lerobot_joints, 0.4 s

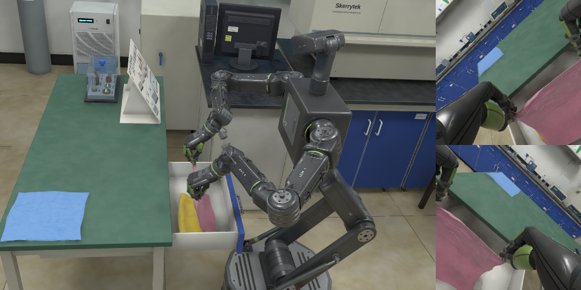R joints 76 33 -89 120 39 -84 83, 449 -53 873, 1 1 -100, 99 12 1, 0, tips 15 43 125, 25 46 124, 7 49 127, -10 43 56, -22 42 51. L joints 72 54 -85 126 39 -73 72, 451 163 871, 2 -1 -100, -99 11 -2, 0, tips 16 -37 124, 25 -47 125, 7 -45 125, -10 -43 56, -22 -42 51. Torso joints 384. Base. Camera 614 1409 1918, -15 -82 -55, -99 11 9
{"right_j1.pos": 75.5, "right_j2.pos": 32.8, "right_j3.pos": -89.1, "right_j4.pos": 119.8, "right_j5.pos": 38.9, "right_j6.pos": -83.6, "right_j7.pos": 82.6, "right_grip.pos": 0, "right_thumb_x.pos": 14.7, "right_thumb_y.pos": 43.4, "right_thumb_z.pos": 124.9, "right_index_x.pos": 25.4, "right_index_y.pos": 45.5, "right_index_z.pos": 124.1, "right_middle_x.pos": 7.0, "right_middle_y.pos": 49.5, "right_middle_z.pos": 126.8, "right_ring_x.pos": -10.1, "right_ring_y.pos": 43.1, "right_ring_z.pos": 55.8, "right_little_x.pos": -21.8, "right_little_y.pos": 41.6, "right_little_z.pos": 50.8, "left_j1.pos": 71.6, "left_j2.pos": 53.7, "left_j3.pos": -85.2, "left_j4.pos": 125.9, "left_j5.pos": 39.2, "left_j6.pos": -73.3, "left_j7.pos": 71.6, "left_grip.pos": 0, "left_thumb_x.pos": 15.7, "left_thumb_y.pos": -36.7, "left_thumb_z.pos": 124.2, "left_index_x.pos": 25.0, "left_index_y.pos": -47.2, "left_index_z.pos": 124.7, "left_middle_x.pos": 6.8, "left_middle_y.pos": -45.5, "left_middle_z.pos": 124.9, "left_ring_x.pos": -10.0, "left_ring_y.pos": -42.8, "left_ring_z.pos": 55.9, "left_little_x.pos": -22.1, "left_little_y.pos": -41.9, "left_little_z.pos": 50.8, "t1.pos": 383.8, "forward.pos": 0.0, "left.pos": 0.0, "turn_left.pos": 0.0}

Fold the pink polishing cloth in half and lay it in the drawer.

{"right_j1.pos": 74.4, "right_j2.pos": 32.7, "right_j3.pos": -89.9, "right_j4.pos": 117.4, "right_j5.pos": 37.0, "right_j6.pos": -81.5, "right_j7.pos": 81.5, "right_grip.pos": 0, "right_thumb_x.pos": 18.0, "right_thumb_y.pos": 70.2, "right_thumb_z.pos": 112.4, "right_index_x.pos": 19.7, "right_index_y.pos": 35.6, "right_index_z.pos": 119.5, "right_middle_x.pos": 4.3, "right_middle_y.pos": 34.4, "right_middle_z.pos": 117.8, "right_ring_x.pos": -10.2, "right_ring_y.pos": 43.4, "right_ring_z.pos": 55.7, "right_little_x.pos": -21.5, "right_little_y.pos": 41.6, "right_little_z.pos": 50.7, "left_j1.pos": 70.1, "left_j2.pos": 52.7, "left_j3.pos": -85.6, "left_j4.pos": 123.3, "left_j5.pos": 36.8, "left_j6.pos": -71.1, "left_j7.pos": 71.3, "left_grip.pos": 0, "left_thumb_x.pos": 16.3, "left_thumb_y.pos": -47.3, "left_thumb_z.pos": 120.5, "left_index_x.pos": 21.9, "left_index_y.pos": -41.4, "left_index_z.pos": 122.5, "left_middle_x.pos": 5.6, "left_middle_y.pos": -41.4, "left_middle_z.pos": 122.5, "left_ring_x.pos": -10.2, "left_ring_y.pos": -42.8, "left_ring_z.pos": 56.2, "left_little_x.pos": -21.7, "left_little_y.pos": -41.9, "left_little_z.pos": 51.1, "t1.pos": 383.8, "forward.pos": 0.1, "left.pos": -0.1, "turn_left.pos": 0.0}
